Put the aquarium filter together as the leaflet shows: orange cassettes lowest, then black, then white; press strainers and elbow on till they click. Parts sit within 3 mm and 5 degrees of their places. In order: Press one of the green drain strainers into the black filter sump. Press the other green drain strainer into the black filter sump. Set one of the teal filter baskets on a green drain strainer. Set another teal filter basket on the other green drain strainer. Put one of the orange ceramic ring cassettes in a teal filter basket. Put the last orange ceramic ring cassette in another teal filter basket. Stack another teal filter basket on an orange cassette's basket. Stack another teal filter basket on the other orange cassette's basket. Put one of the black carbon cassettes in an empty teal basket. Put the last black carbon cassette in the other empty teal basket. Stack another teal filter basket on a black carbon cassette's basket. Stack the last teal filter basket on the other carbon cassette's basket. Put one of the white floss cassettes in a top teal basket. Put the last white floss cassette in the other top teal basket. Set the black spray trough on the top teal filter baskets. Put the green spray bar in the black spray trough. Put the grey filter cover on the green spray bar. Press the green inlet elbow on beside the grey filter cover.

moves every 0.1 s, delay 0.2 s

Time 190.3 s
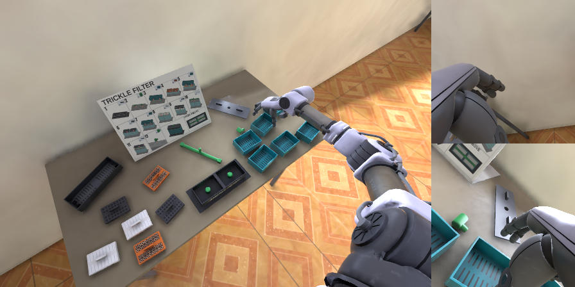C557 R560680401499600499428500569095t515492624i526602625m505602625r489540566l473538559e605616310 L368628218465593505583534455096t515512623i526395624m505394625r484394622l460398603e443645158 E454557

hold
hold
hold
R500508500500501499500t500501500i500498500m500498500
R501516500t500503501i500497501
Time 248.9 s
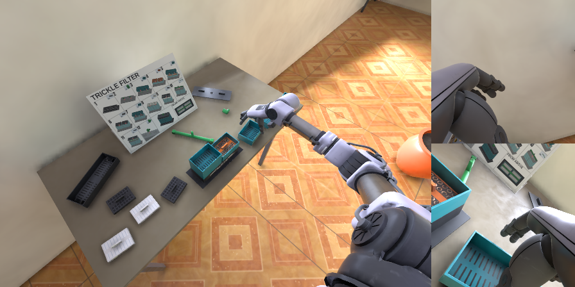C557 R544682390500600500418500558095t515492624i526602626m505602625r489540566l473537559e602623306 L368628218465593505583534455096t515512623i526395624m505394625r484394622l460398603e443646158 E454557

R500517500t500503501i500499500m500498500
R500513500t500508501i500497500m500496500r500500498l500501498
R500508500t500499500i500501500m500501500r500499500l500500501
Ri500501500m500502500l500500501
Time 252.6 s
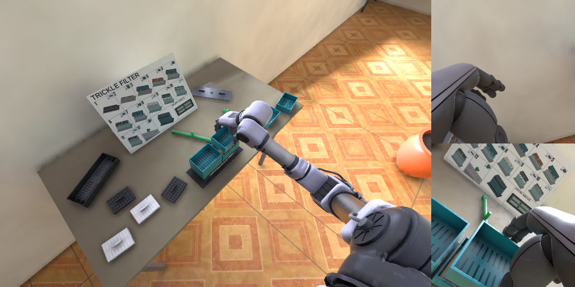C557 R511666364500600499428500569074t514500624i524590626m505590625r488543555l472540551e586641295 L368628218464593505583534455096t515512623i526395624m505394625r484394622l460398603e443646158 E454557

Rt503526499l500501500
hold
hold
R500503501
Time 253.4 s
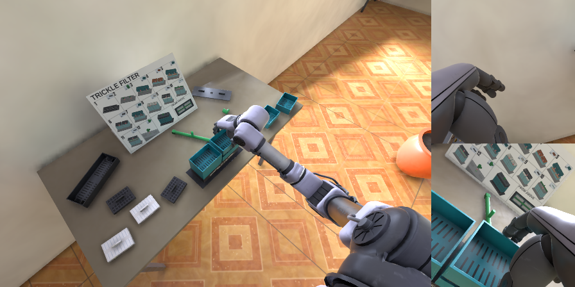C557 R510669364500600500428500569074t515500624i524590626m505590625r488543555l472541551e583643292 L368628218465593505583534455096t515512623i526395624m505394625r484394622l460398603e443646158 E454557

R500506500
R500505500
R500504500
R500502500
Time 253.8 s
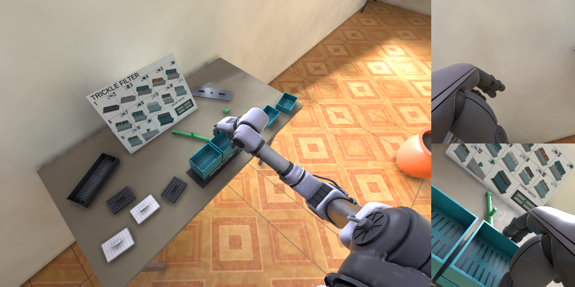C557 R510672364500600500428500569074t515500624i524590626m505590625r488543555l472541551e582644291 L368628218465593505583534455096t515512623i526395624m505394625r484394622l460398603e443645158 E454557

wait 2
Rt501513500i500494500m500493499
R499500500t500499500i500499500m500499500
Ri500501500m500501500
hold
Rt500501500i500501500m500501500
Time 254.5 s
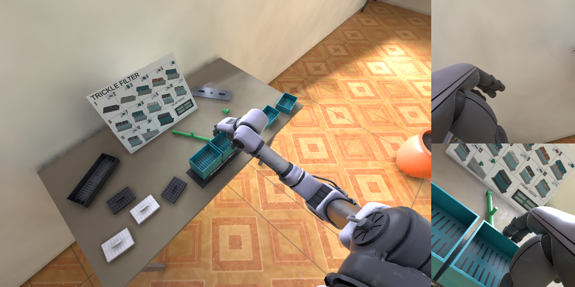C557 R510673364500600500428500569076t515499624i524590625m505590625r488543555l472541551e582645290 L368628218465593505583534455096t515512623i526395624m505394625r484394622l460398603e443646158 E454557

Rt500500501i500501500m500501500
Rt500496500i500505500m500505500r500500501
R500499500t500493499i501507500m500510500r500498505l500498504
R500493500t500494499i501507500r500499505l500499504
R500485500t500498500i500505500r500499505l500499504
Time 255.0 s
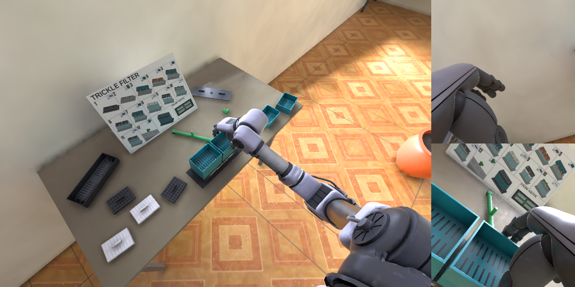C557 R510673364500600500428500569084t515495624i525595626m505594625r488543556l472540551e582645290 L368628218465593505583534455096t515512623i526395624m505394625r484394622l460398603e443646158 E454557

R500475501t500501501r500499505l500499504
R500469500r500499505l500499504
R500471500l500499503
R500479500r500499502
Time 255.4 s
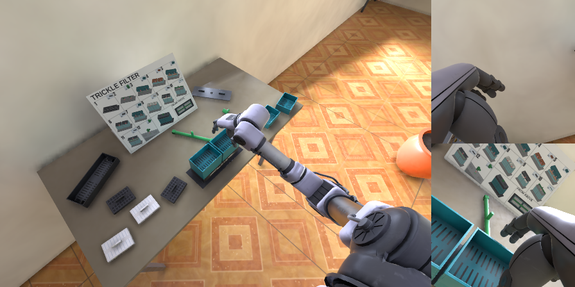C557 R510665364500600500428500569095t515491624i525601626m505601625r489541563l473538557e583643293 L368628218465593505583534455096t515512623i526395624m505394625r484394622l460398603e443645158 E454557

R500489500
hold
hold
hold
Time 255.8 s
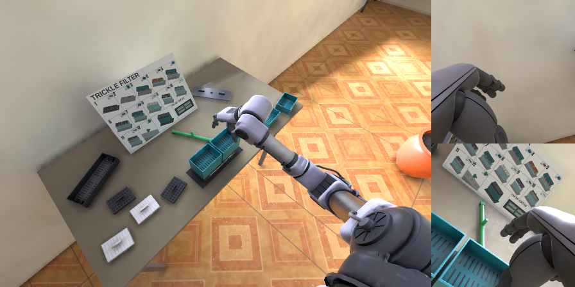C557 R510658364500600500428500569094t515492624i525601626m505601625r489540566l473538559e584640297 L368628218465593505583534455096t515512623i526395624m505394625r484394622l460398603e443645158 E454557

B499504500
B497513500
B493527500
B489540499
B486552499
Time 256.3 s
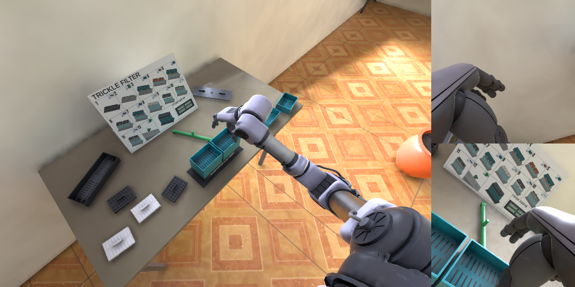C557 R510658364500600500428500569094t515492624i525601626m505601625r489540566l473538559e585640298 L369628218465593505583534455096t515512623i526395624m505394625r484394622l460398603e444646159 E454557

B485558499
B485561499
B485561499
B486555500
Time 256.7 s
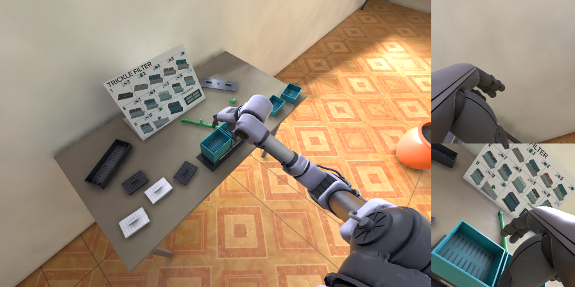C557 R510658364500600500428500569094t515492624i525601626m505601625r489540566l473538559e586640300 L368628218465593505583534455096t515512623i526395624m505394625r484394622l460398603e445646161 E454557

B488546500
B491534500
B494521499
hold
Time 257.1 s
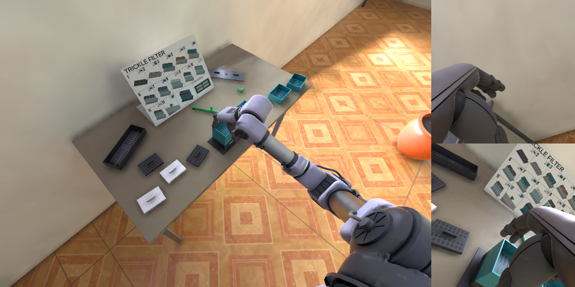C557 R510658364500600500428500569094t515492624i525601626m505601625r489540566l473538559e585640299 L368627218464593505583534455096t515512623i526395624m505394625r484394622l460398603e444645160 E454557

hold
hold
hold
hold
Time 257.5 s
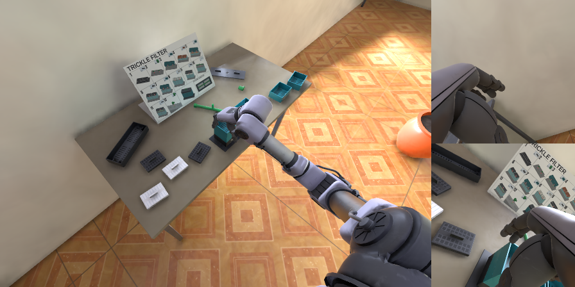C557 R510658364500600500428500569094t515492624i525601626m505601625r489540566l473538559e584640297 L368628218465593505583534455096t515512623i526395624m505394625r484394622l460398603e443645157 E454557

hold
hold
R493502499m500499500
R484504497t500503500i500496500m500496500
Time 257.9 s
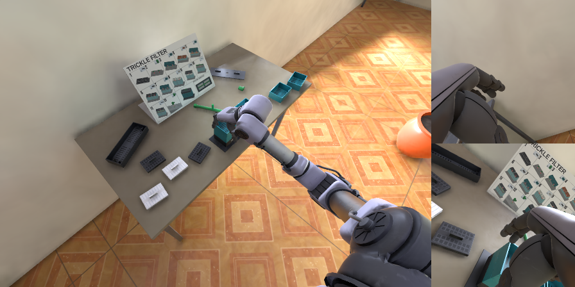C557 R510658364500600500428500569094t515492624i525601626m505601625r489540566l473538559e584640297 L368628218465593505583534455096t515512623i526395624m505394625r484394622l460398603e443646158 E454557

R472507496t500507500i499493500m500493500
R464508495500501500500t500509500i499491500m500490500
R454511493t500510500i499490500m500490500
R448513492t500510500i499490500m500489500
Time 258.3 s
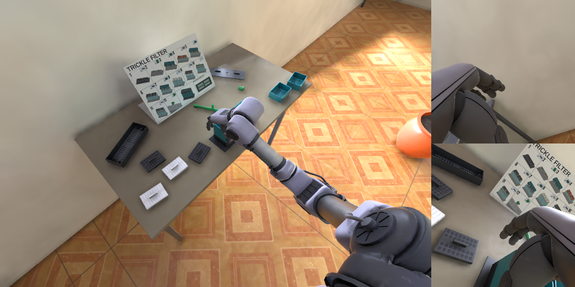C557 R502660363500600500428500569082t515498625i525595626m505596625r489540566l473538559e574644294 L368628218465593505583534455096t515512623i526395624m505394625r484394622l460398603e443646158 E454557

R445513492500501499500t500511500i499490500m500489500
R446513492t500510500i499490500m500489500
R447513492501501500500t500510500i499490500m500490500
R447514492501501500500t500509500i499489500m500490500
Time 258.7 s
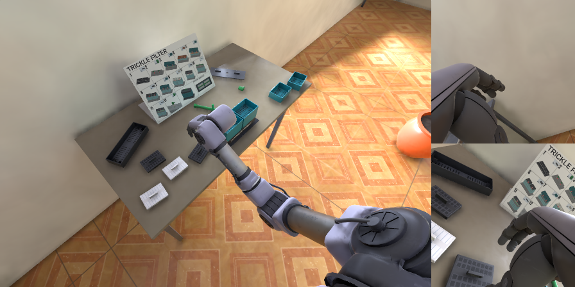C557 R484664360500600499429500570059t515509625i524583626m505583625r489540566l473538559e546648285 L368628218464593505583534455096t515512623i526395624m505394625r484394622l460398603e443646158 E454557

R446514492t500509500i499489500m500490500
R446514492500501500500t500510500i499494500m500495500
R447515492500502500500t500504500i500495500m500495500
R450516493t500504500
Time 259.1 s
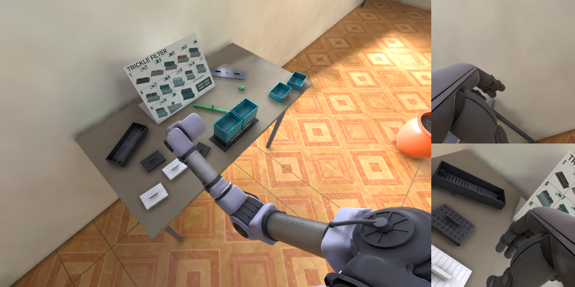C557 R458671356501600500429501571031t515522625i522568626m505568625r489540566l473538559e525644279 L368628218464593505583534455096t515512623i526395624m505394625r484394622l460398603e443646158 E454557

R454516493501501501500t500503499i500497499m500497499
R460515494501501501500i500500499m500499500
R468516496t500501500
R476515497
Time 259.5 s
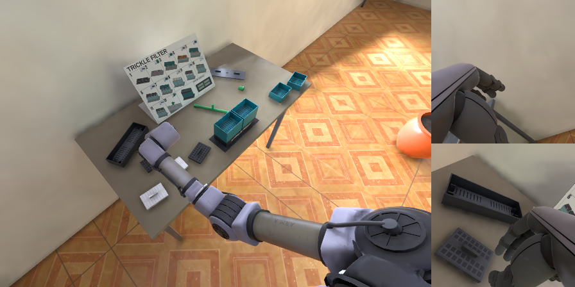C557 R438677353501600499431501572021t515528624i522564625m505564625r489540566l473538559e511635278 L368628218464593505583534455096t515512623i526395624m505394625r484394622l460398603e443646158 E454557

R486513499
R494511500
R499507501
hold
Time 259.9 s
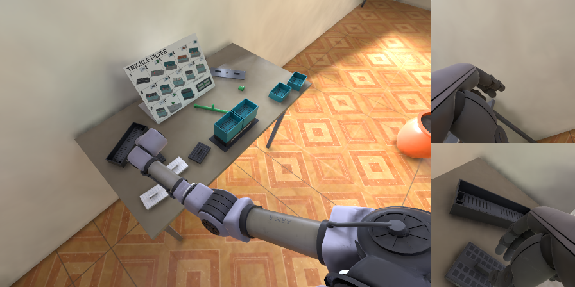C557 R429683352501600500431501572022t515528625i522565625m505565625r489540566l473538559e504629279 L368628218464593505583534455096t515512623i526395624m505394625r484394622l460398603e443646158 E454557

hold
hold
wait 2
R500509500500501500500t500502500i500498501m500498500
R500517499t500504499i500499500m500498499
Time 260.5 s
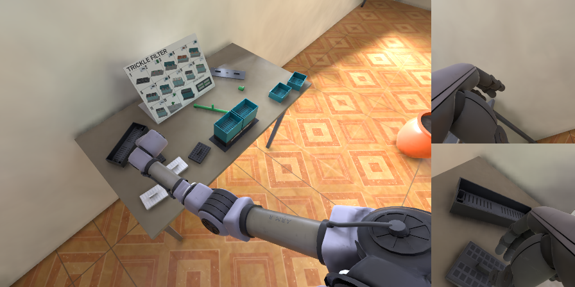C557 R429684352500600500431500572022t515528625i522565625m505565625r489540566l473538559e504629280 L368628218465593505583534455096t515512623i526395624m505394625r484394622l460398603e443646158 E454557

R500521499t501511497i500496499m500495498r500501498l500500499
R500518500t500501500i500499500m500499500r500501500l500500501
R500514501m500501501r500500501l500500501
R500509500
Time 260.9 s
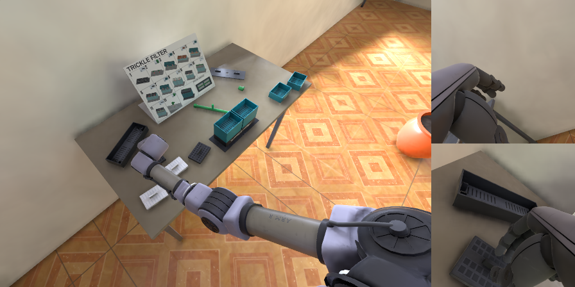C557 R429689352500600500432500573014t515533623i522563625m505562624r489540566l473538559e504628280 L368628218465593505583534455096t515512623i526395624m505394625r484394622l460398603e443645158 E454557

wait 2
Rt500499500
hold
Rt500501500i500498500m500498500
Rt500504500i500495500m500495500
Rm500495500
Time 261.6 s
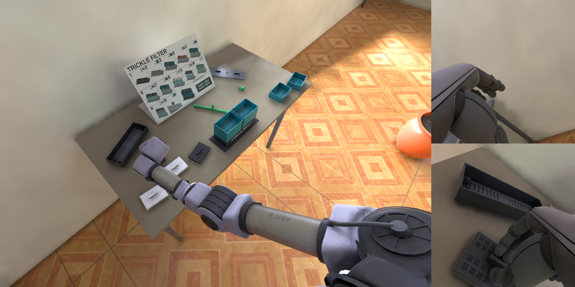C557 R429693352500600500432500573016t515531624i522563625m505563625r489540566l473538560e504627281 L368628218465593505583534455096t515512623i526395624m505394625r484394622l460398603e443646158 E454557

Rt500504500i499494500m500495500
Rt500504500i499494500m500495500
Rt500504500i499494500m500495500
Rt500500499m500499500
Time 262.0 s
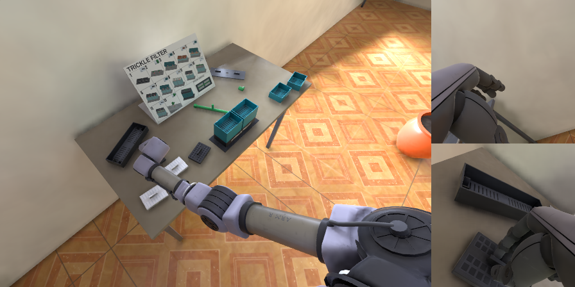C557 R428693352500600500432500573006t515536624i521557626m505556626r489540566l473538560e504627281 L368628218465593505583534455096t515512623i526395624m505394625r484394622l460398603e443646158 E454557

Rt501513495i499493497m500494496r500500498l500500498
Rt503526489i499488494m500488493r500500497
Rt505535482i499483491m500484490r500500497l500500497
R501500500m500485491r500500497
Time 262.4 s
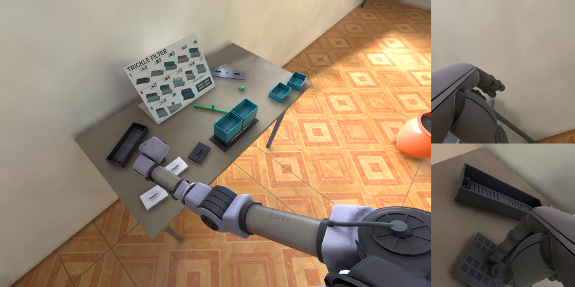C557 R428693352500600500432500573001t515537624i521553626m505554625r489540565l473538559e504627281 L368628218465593505583534455096t515512623i526395624m505394625r484394622l460398603e443646158 E454557

R501493500t505533483m500484491r500500497l500500498
R501483501r500500497l500500498
R504470503i499482491r500500497l500500498
R510461506500499500500
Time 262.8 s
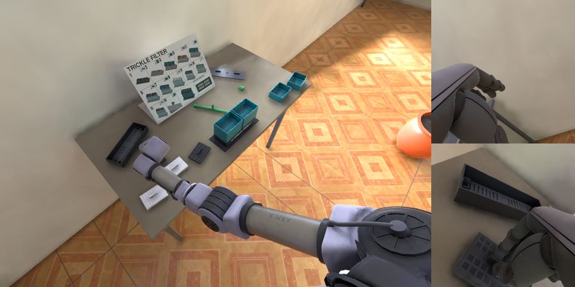C557 R429692352500600500432500573000t515539623i521554625m505553625r489540561l473538556e504628281 L368628218465593505583534455096t515512623i526395624m505394625r484394622l460398603e443645158 E454557

R522459512r500501497l500501498
R534460518500499500500
R542466523500499500500
R545473525500498500500r500501499l500501498
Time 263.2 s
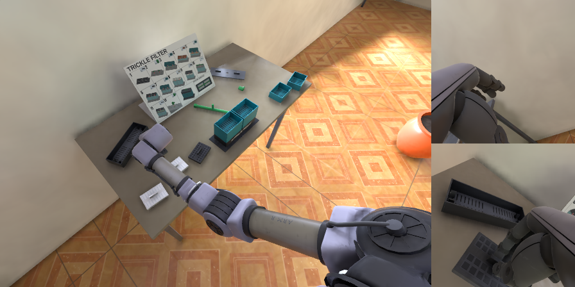C557 R435676355500600500431500572000t515539623i521554625m505553625r488541558l473538554e507631279 L368627218465593505583534455096t515512623i526395624m505394625r484394622l460398603e443645158 E454557

R548478526
R550481527500498500500
R551483527r500501499l500501499
R549485527
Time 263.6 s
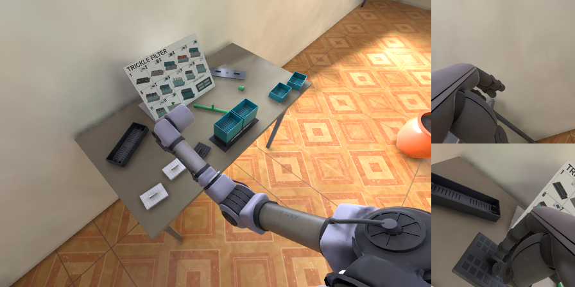C557 R454665365499600501430499571000t515539623i521554625m505553625r488542556l472539551e517637285 L368628218465593505583534455096t515512623i526395624m505394625r484394622l460398603e443645158 E454557

R550486528500499500500
R550488527500498500500
R552489527
R551490527500499500500
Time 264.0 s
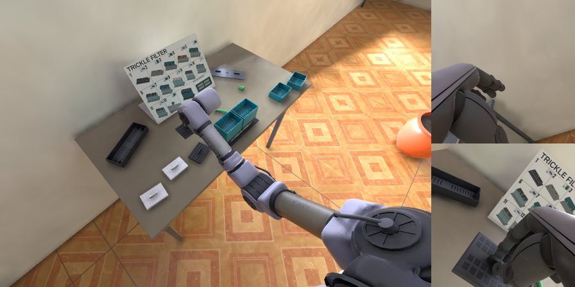C557 R475659377499600501428499569000t515539623i521554625m505553625r488543556l472540551e533639296 L368628218465593505583534455096t515512623i526395624m505394625r484394622l460398603e443645158 E454557

R550491527500499500500
R551491527500498500500
R551492528
R550494527500499501500
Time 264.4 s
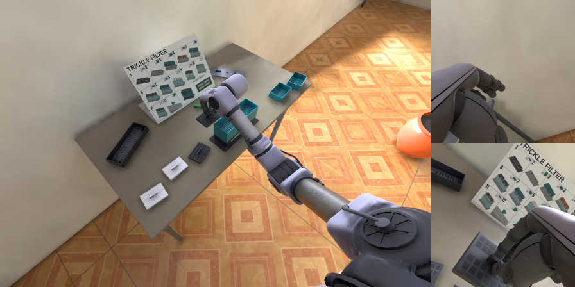C557 R496655388499600501427499568000t515539623i521554625m505553625r488543556l472540551e554636307 L368628218465593505583534455096t515512623i526395624m505394625r484394622l460398603e443645158 E454557

R550497527500499501500
R550499527500499500500
R547502525500499500500
R542506522
